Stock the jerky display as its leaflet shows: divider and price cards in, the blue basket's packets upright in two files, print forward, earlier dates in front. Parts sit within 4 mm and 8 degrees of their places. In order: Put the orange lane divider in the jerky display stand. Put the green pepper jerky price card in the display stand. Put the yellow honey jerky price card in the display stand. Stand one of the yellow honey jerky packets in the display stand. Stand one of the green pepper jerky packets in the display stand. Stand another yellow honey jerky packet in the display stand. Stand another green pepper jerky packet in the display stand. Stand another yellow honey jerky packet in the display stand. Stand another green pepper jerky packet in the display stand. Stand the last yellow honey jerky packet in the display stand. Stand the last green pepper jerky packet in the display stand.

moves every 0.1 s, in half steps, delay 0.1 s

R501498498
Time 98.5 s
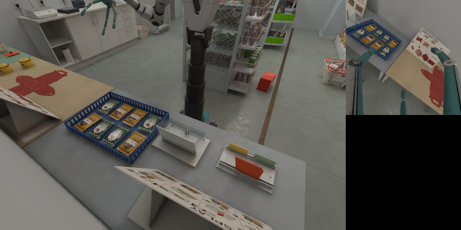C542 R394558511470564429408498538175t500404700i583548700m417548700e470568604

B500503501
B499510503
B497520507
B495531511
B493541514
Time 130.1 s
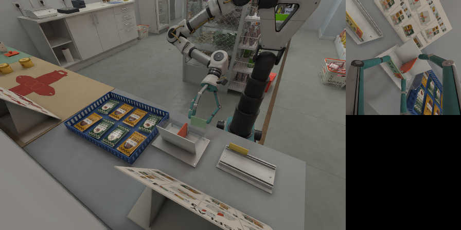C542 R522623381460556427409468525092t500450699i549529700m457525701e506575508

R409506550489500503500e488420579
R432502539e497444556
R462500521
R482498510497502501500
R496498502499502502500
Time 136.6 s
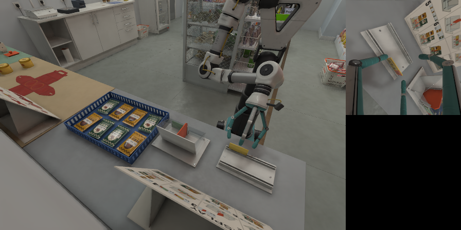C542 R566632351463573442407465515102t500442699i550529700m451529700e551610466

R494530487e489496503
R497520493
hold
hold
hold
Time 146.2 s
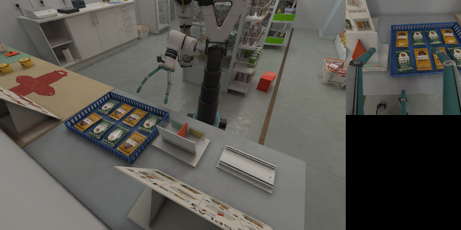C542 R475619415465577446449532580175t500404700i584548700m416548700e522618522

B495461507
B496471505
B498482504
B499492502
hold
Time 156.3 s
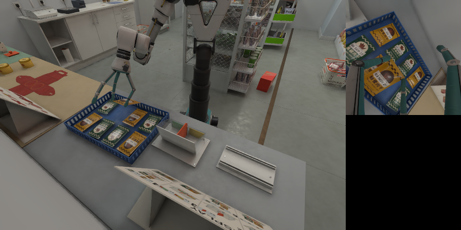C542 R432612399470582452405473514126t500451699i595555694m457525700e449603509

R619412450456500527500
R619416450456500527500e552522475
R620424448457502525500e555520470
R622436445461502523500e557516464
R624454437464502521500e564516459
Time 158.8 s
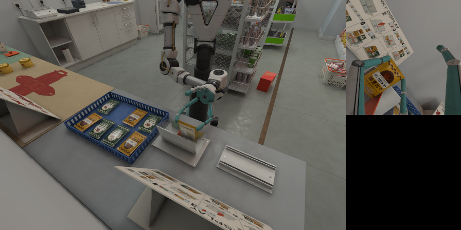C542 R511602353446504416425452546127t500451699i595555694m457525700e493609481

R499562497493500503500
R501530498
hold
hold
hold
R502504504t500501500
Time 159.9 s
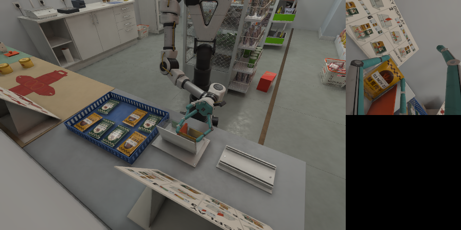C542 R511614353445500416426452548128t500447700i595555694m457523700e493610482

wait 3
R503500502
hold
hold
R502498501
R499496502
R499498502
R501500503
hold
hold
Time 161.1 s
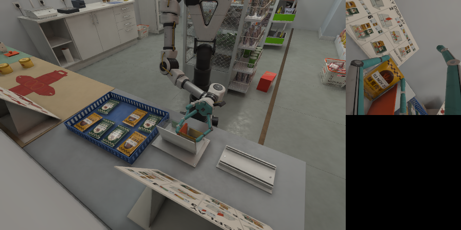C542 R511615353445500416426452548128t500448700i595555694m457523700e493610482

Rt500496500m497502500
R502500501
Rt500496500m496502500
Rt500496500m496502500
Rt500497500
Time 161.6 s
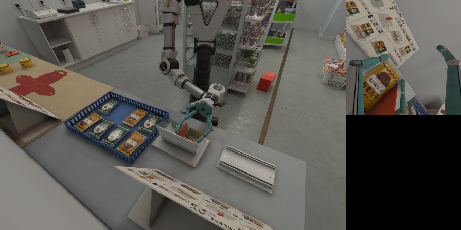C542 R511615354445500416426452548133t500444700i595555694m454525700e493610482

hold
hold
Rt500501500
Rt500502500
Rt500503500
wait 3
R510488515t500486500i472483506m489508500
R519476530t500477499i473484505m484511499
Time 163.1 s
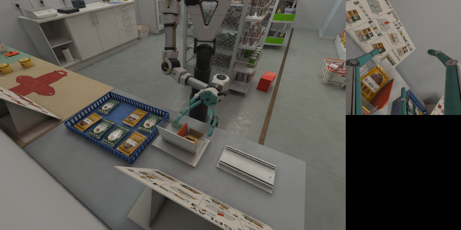C542 R517608363444505417424456549164t500411700i576544699m423544699e495612487

R505486496512526437500e591492485
R501490491512528433500e592484478
R497490489513528431500e591478473
R497490489513528431500e588472466
R496492488513528431500e583468463
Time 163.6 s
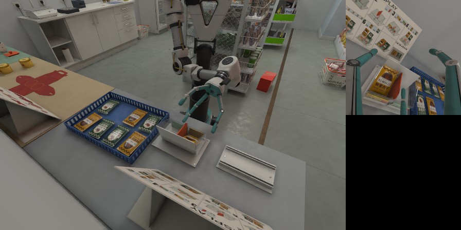C542 R517607362440540431421488561168t500410700i578545699m422545700e513610484

R495492490513528431500e561464453
R493492489513528431500e540460445
R490492489514526434500e531460444
R492494490514524438500e520462447
R494496494509520450500e505470456
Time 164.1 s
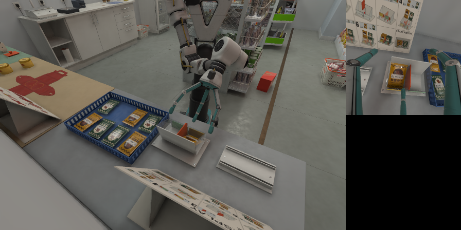C542 R516609361458574447437518576168t500410700i578545699m422545700e525603474

R496494495507514462500e497478466
R497496498503508479500
hold
hold
hold
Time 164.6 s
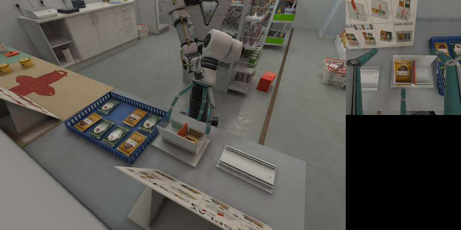C542 R516609360471584454449527582168t500410700i578545699m422545700e527599468

R497520493500500500500
R492544486
R486566480
R486572477
R486568477e478510505
R488560481e477508503
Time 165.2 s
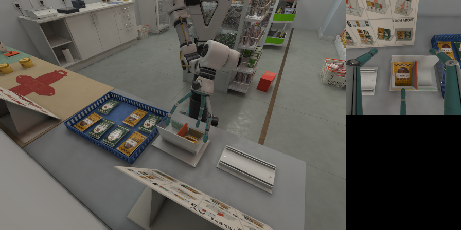C542 R514618357471584454449527582168t500410700i578545699m422545700e525600469

R493538489
hold
hold
Rm496502499
Rm496503499
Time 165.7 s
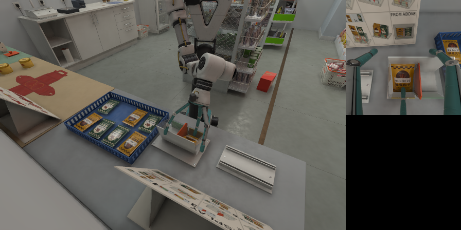C542 R512627354471584454449527582165t500410700i578545699m425543701e522601470

R502500501m495503498
R501502498m495504498
R500506496m494504498
R499506495m494504498
R497504493m494503498
R495500492
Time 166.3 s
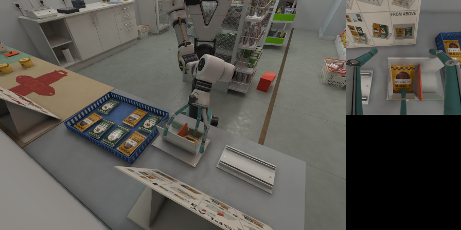C542 R511628353471584454449527582167t500410700i578545699m423545700e522601469

R496496491m495503498
R496494491
R496494491m499501499
R495494490m501499500
R495492490m503498501
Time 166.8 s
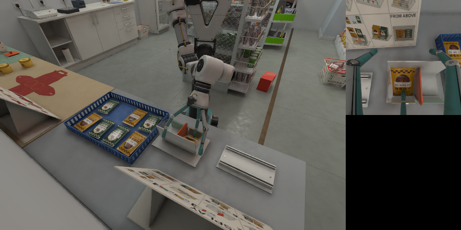C542 R510627351471584454449527582172t500410700i578545699m416549697e521600468

R494492487m504498501
R495492490m504497502
R495494490m504498502
R495494490m504498502
R495494490
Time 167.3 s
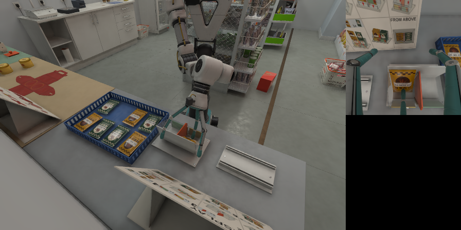C542 R508626349471584454449527582169t500410700i578545699m420546699e520599466

R495494490m503498501
R495494490
R495494490m500500499
R495494490m499500500
R495496490
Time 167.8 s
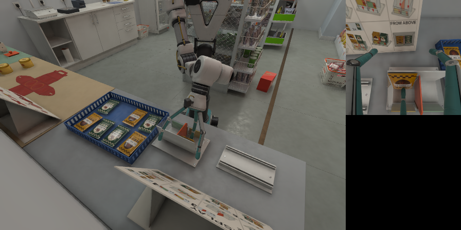C542 R507626346471584454449527582167t500410700i578545699m423545699e520597464

R495496490
R495496490m501500500
R495496490m501500500
R496496491
R497498493
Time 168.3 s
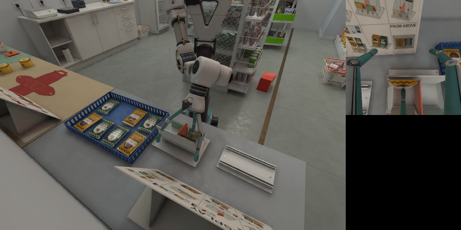C542 R505625343471584454449527582168t500410700i578545699m421545699e519596461

hold
hold
hold
R506494506m502498501
R509488512m503498501
R515474521e504504505
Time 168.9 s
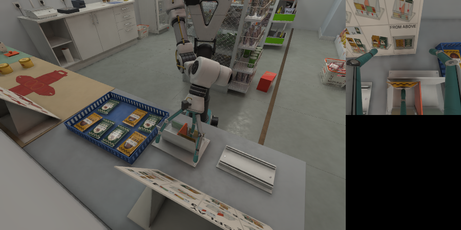C542 R505625343471584454449527582169t500410700i578545699m421546699e519595461

R519458527m501500500e507502504
R525436536e513498501
R530424544m499501500e522496502
R531424542e524492498
R523438535e519492495
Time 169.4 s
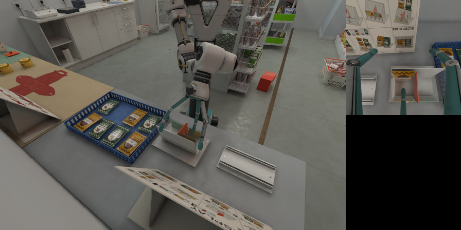C542 R509614350471584453449528581168t500410700i578545699m422545700e521596462

R513460522
hold
hold
R503498502
hold
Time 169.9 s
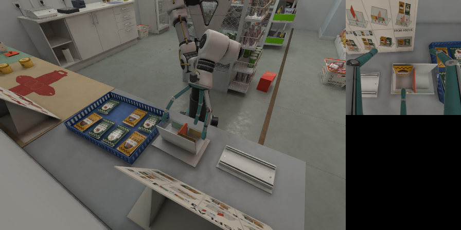C542 R511608353471584454449527582168t500410700i578545699m422545700e524596462

Rt500503500i503502500m502499500
R502498501t500510503i507504498m510494503
Rt500510503i508504498m510494503
Rt500509502i508504497m509495502
Ri506503498m505497501
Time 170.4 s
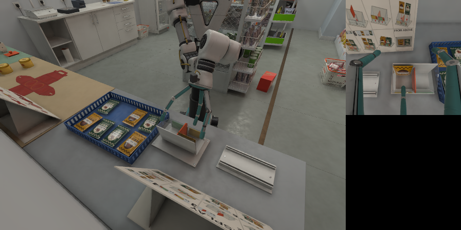C542 R511608353471584454449527582160t500419702i585549698m431540702e524595462

Rt500503500i505503498m504498500
Rt500503500i504502499m504498500
Rt500504500i504502499m503498500
Ri504502499m503498500
Rt500504500m503498500
Rt500504499
Rm503498499
Rt500504499m503498499
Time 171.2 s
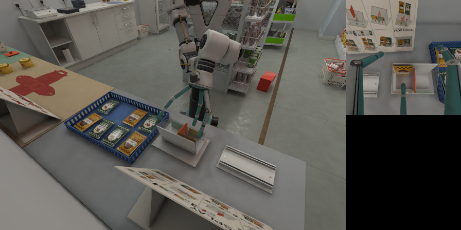C542 R511608353471584454449527582154t500430702i595555695m439535702e524595462

Rt500505500m503498500
R498496503t500506500m504498500
R477492512503494502500t500505500
R450488521506486506500t500504499m503498499
R411482535511476509500t500504499m502499499e440518503
R386478546512468512500t500504499m503499499e418522504
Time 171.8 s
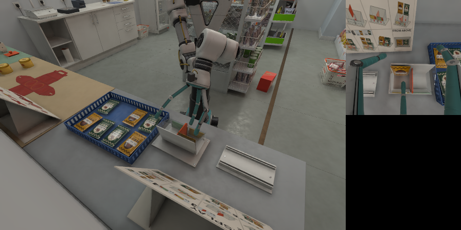C542 R508607355471584454446525580144t500438701i595555695m445532702e522596462

R365472554515464514500t500505499m503498499e401520506
R358472554515462514500m503498499e395514507
R356474553517460515500m503498499e391508507
R356484549517460515500e387504509
R359502537517460515500e387502514
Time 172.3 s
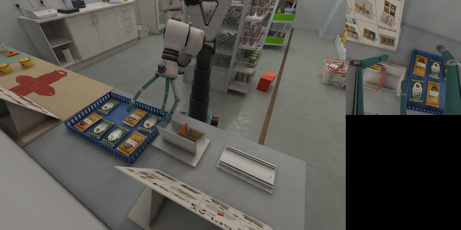C542 R480602365475586456425512565136t500444700i595555695m450529700e502600464

R360524523517460515500e387500521
R363548506517458515500e390498527
R365566496516458516500e394494532
R367576488516458516500e397488532
R371580486516458516500
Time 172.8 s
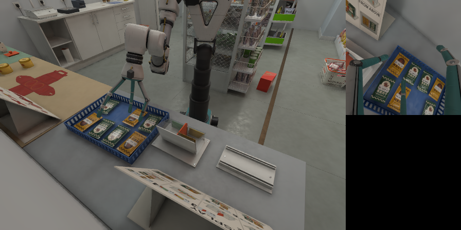C542 R450609369479589460408496540135t500444700i595555695m451528700e478600469

R375578486514460515500
R384572487513462513500
R406558490512468512500
R431542494508476510500
R463522496
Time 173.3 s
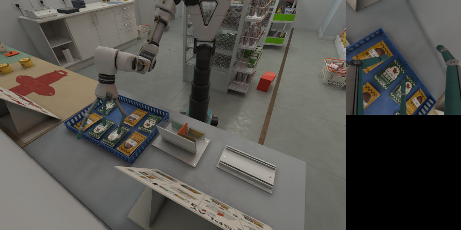C542 R423626366480591464402483510135t500444700i595555695m451528700e460596473

hold
R500498500
R503498502
hold
R502500501501500498500
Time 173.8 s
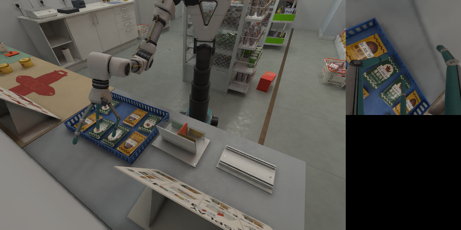C542 R418629366480591465402480504135t500444700i595555695m451528700e457594473

R500512493510500495500
R495528485521500489500
R492540479528500484500
R492546479529500483500
R495542485523500486500
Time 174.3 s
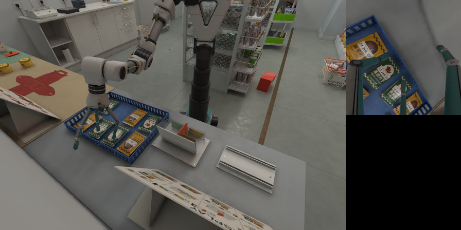C542 R417634364485595474401485503135t500444700i595555695m451528700e457589467

R498538492515500490500
R499534497
R502534501
R502534501
R503532502
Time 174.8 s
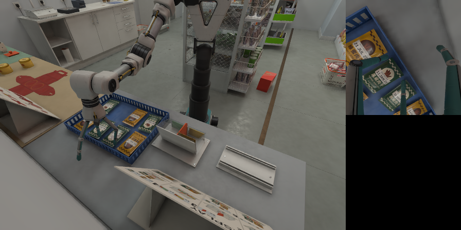C542 R417643362492599485400492501135t500444700i595555695m451528700e458582458

R503522502
hold
hold
Rm501500500
Rm501499500
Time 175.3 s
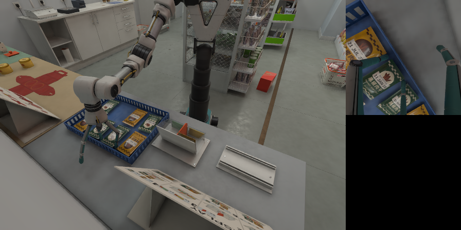C542 R417648362492598485400492501135t500444700i595555695m451528700e459583458

Rt500507500m505497500
Rm510494500
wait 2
Rt500504500
Rt500506500
Rt500508500
Rt500509499
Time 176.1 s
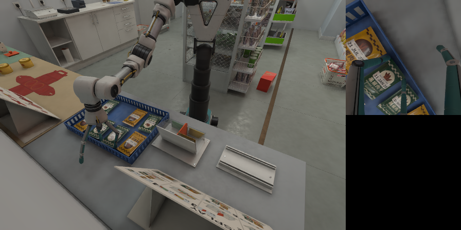C542 R417648362492598485400492501127t500450700i595555695m458526700e459583458

hold
Rt500506499
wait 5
R502494501
hold
hold
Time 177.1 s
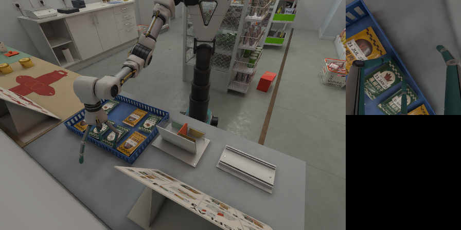C542 R417648362492598485400492501126t500453699i595555695m457528700e459583458

hold
Rt500497500m507492500
Rt500495500m508490499
Rt500494500
Rt500499500m506493499
Rt500506500m505494500
